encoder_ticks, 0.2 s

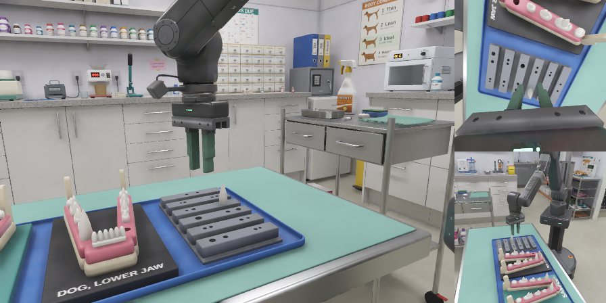R joints 12 48 80 1 52 110, 577 -172 123, 0 1 -100, 85 -52 0, 28. Torso joints 401. Base. Camera 422 377 269, 18 -96 -21, -98 -18 -2
2181,2594,2955,2054,2643,3294,28,401,0,0,2048

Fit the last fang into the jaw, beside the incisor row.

2226,2598,2991,2047,2601,3446,28,401,0,0,2048
